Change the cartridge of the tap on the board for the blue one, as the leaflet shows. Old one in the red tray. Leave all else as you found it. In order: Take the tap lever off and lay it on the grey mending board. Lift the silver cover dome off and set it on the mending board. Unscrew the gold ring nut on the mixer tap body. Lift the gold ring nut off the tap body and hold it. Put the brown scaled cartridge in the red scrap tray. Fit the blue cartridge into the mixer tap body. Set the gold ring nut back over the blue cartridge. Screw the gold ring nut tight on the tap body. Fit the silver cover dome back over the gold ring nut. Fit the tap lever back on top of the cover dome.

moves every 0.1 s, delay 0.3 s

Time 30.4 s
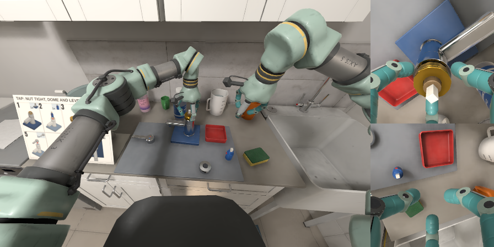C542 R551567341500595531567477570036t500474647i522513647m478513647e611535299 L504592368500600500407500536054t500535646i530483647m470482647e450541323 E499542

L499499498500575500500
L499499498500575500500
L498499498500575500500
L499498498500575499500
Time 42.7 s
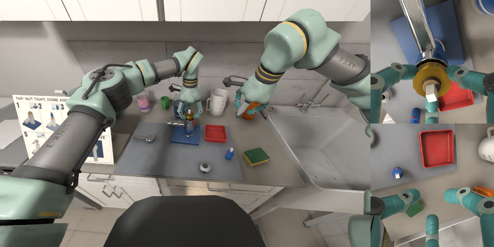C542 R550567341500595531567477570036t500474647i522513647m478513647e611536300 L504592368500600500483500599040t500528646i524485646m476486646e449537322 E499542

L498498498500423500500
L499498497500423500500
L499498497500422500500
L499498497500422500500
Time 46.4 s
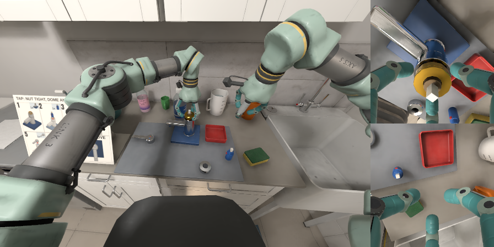C542 R551567341500595531567477570036t500474647i522513647m478513647e611536300 L503592368500600500553500585053t500534646i530482647m470483646e450534322 E499542

L499498499500563499500
L499498499500548499500t500496500i496503500m504502500
L499499498500530500500t500496500i495503500m504503500
L498499498i499500500m499500500
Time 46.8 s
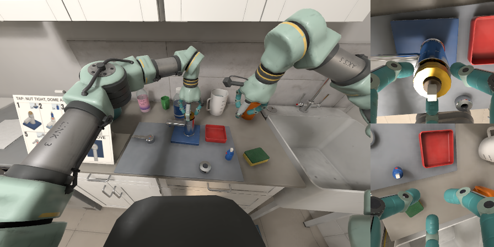C542 R551567341500595531567477570036t500474647i522513647m478513647e611536300 L504592368499600500597501524051t500533646i529483647m471483646e450533321 E499542

Lt500495498i492505497m508505497
Lt500482493i477514488m524513489
Lt500471486i464521476m536520477
Lt500469484i463522473m538521474
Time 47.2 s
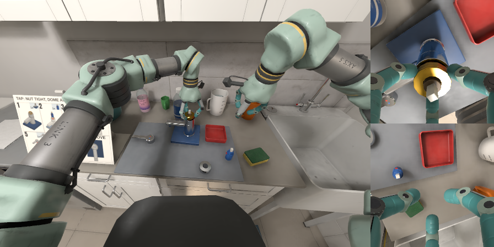C542 R551567341500595531567477570036t500474647i522513647m478513647e611537300 L504592368500600500598500482044t500530647i526485647m473485647e450532321 E499542

L499498498500493499500
L499498498500479499500
L499498498500462500500i463521474m536522474
L499498498500446500500
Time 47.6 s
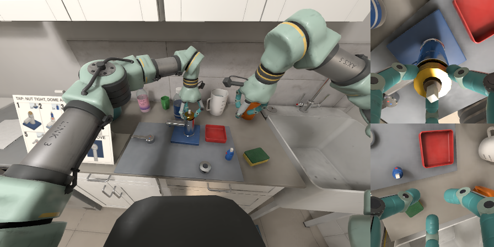C542 R551567341500595531567477570036t500474647i522513647m478513647e611536300 L504592368499600500598501481040t500528646i524486646m476485646e450532321 E499542

L499498498500435500500
L499498498500429500500
L499498498500426500500m535524475
L499498498500426500500
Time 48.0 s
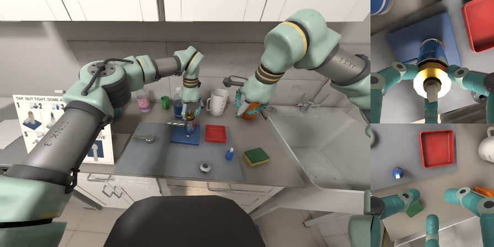C542 R551567341500595531567477570036t500474647i522513647m478513647e611536300 L504592368500600500599500510040t500528645i524487646m476485646e450533321 E499542

L499498498500425500500e503510502
L499498498500425500500
L499498498500425500500
L499497498500425500500
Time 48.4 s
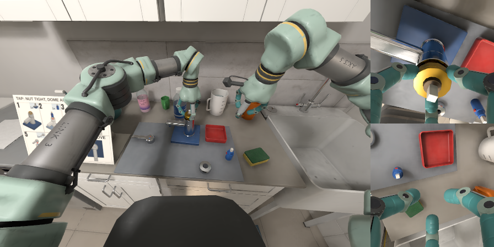C542 R551567341500595531567477570036t500474647i522513647m478513647e611536300 L504592368500600500566500575040t500528645i524487646m476485646e450534322 E499542

L499498498500426501500
L499497498500425500500
L499498498500425500500
L499497498500425500500
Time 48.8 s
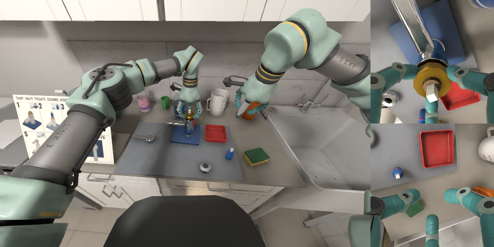C542 R551567341500595531567477570036t500474647i522513647m478513647e611536300 L504592368500600500494500600040t500528645i524487646m476485646e450536322 E499542

L499498498500425500500e504512502
L499498499500425500500
L499498499500426500500
L499498499500426500500
